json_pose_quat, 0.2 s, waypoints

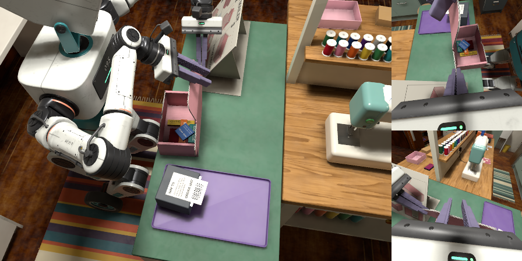R 465 -18 274, 74 20 -64, 26 -96 0, 30. L 432 105 169, 7 -53 -85, -99 -13 -1, 2. Base. Camera 563 -613 1016, -11 48 -87, 98 18 -2
{"right": {"position": [0.465, -0.018, 0.274], "rotation": [0.057, -0.898, -0.120, -0.419], "gripper": 0.030}, "left": {"position": [0.432, 0.105, 0.169], "rotation": [0.180, 0.720, -0.636, 0.211], "gripper": 0.002}, "base": [0.000, 0.000, 0.000]}

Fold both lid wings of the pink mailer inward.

{"right": {"position": [0.396, -0.030, 0.244], "rotation": [0.058, -0.898, -0.129, -0.417]}, "left": {"position": [0.433, 0.106, 0.170], "rotation": [0.179, 0.727, -0.628, 0.210], "gripper": 0.000}}
